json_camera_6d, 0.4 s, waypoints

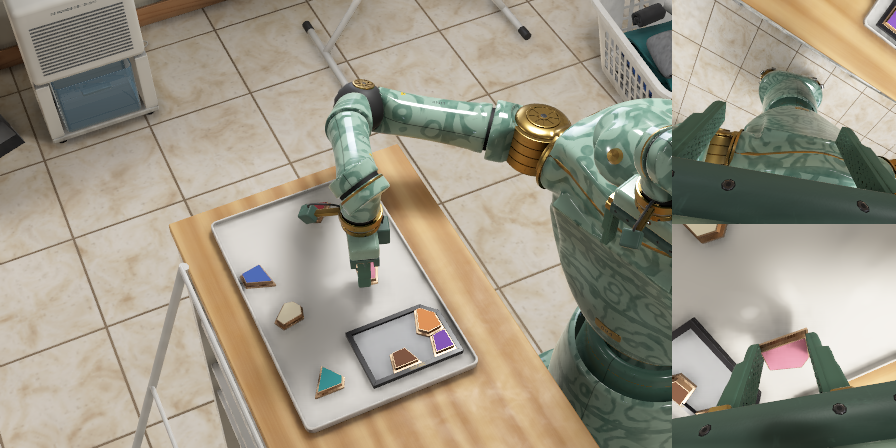R 44 73 1842, 4 63 78, -9 -77 63, 44. L 425 50 1530, 4 63 77, -65 -57 50, 110. Camera 1530, -4 -63 -77
{"right": {"position": [0.044, 0.073, 1.842], "rotation": [-0.995, 0.101, -0.026, -0.095, -0.772, 0.628], "gripper": 0.044}, "left": {"position": [0.425, 0.050, 1.530], "rotation": [-0.759, 0.522, -0.390, -0.650, -0.570, 0.502], "gripper": 0.110}}

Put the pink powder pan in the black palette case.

{"right": {"position": [0.055, 0.167, 1.771], "rotation": [-0.976, 0.191, -0.104, -0.213, -0.751, 0.625], "gripper": 0.039}, "left": {"position": [0.426, 0.050, 1.530], "rotation": [-0.758, 0.523, -0.389, -0.651, -0.571, 0.501], "gripper": 0.110}}
